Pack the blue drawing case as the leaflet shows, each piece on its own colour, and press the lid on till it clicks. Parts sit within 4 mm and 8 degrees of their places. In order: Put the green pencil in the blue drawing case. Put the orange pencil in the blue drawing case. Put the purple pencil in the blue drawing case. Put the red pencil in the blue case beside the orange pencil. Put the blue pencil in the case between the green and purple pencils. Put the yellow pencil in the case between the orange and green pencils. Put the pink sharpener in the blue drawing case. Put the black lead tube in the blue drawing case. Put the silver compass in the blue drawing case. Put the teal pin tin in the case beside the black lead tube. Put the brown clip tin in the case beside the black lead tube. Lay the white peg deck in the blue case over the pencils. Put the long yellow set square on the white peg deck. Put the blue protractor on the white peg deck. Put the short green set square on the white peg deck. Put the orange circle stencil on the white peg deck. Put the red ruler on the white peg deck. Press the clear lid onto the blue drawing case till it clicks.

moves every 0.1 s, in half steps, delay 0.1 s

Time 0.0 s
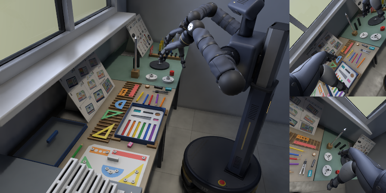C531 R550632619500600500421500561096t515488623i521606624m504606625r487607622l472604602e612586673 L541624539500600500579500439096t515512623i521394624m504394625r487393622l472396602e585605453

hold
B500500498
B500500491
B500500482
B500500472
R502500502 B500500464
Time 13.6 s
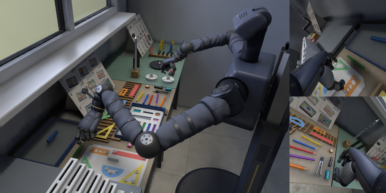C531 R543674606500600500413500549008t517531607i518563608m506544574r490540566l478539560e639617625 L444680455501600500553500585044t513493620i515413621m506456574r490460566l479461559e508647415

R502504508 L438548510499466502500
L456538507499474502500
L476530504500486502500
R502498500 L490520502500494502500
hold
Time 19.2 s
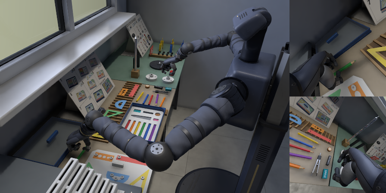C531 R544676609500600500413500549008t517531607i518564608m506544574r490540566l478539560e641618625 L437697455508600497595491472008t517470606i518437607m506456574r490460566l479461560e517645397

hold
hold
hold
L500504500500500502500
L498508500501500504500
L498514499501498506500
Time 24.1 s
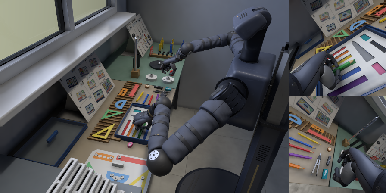C531 R544676609500600500413500549008t517531607i518564608m506544574r490540566l478539560e641618625 L504699499503599511597500475000t518464606i519443607m506456564r490458558l478459552e520662407

L498506499506504499500
L500508498506504499500
L500510498506502499500
L498512500
L500514500
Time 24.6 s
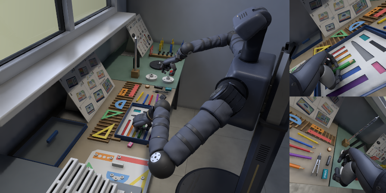C531 R544676609500600500413500549008t517531607i518564608m506544574r490540566l478539560e641618625 L504701499504599515596500473000t518464606i519443607m506456564r490458558l478459552e521661404

hold
L500502500
hold
hold
Lt500499499i500502499
Lt500499500i500501500
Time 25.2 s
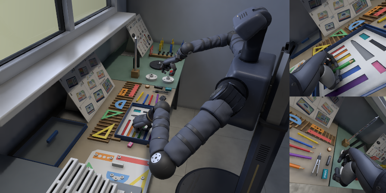C531 R544676609500600500413500549008t517531607i518564608m506544574r490540566l478539560e641618625 L504703499504599515596500473000t518464606i519443607m506456564r490458558l478459552e522662404

Lt500502500i500498500
Lt500503501i500497500
Lt500505501i500495500
hold
Lt500504501
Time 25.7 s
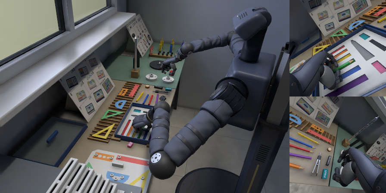C531 R544676609500600500413500549008t517531607i518564608m506544574r490540566l478539560e641618625 L504703499504599515596500473003t518466606i519440607m506456564r490458558l478459552e522662404

Lt500503500
Lt500503500
hold
L500496500t500502501
L500490500
